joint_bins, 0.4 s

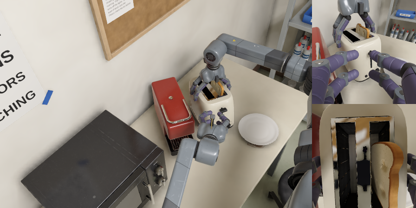R joints -46 89 44 79 -93 85 -54, 530 -650 190, 5 -6 -100, -73 -68 0, 151, tips 21 -88 173, 22 87 174, -22 88 173, -22 -88 172. L joints 64 4 -79 92 -124 33 -82, 443 -435 259, 18 -90 -40, -98 -19 0, 20, tips 22 19 176, 22 -20 176, -22 -20 176, -22 20 176. Torso joints 722. Camera 242 355 1301, 34 -56 -75, -90 -43 -9

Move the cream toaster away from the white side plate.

104 169 116 74 175 105 87 239 128 127 128 128 125 128 128 126 128 128 129 128 127 129 129 131 124 129 131 34 128 128 128 128 128 128 128 128 128 128 128 128 127
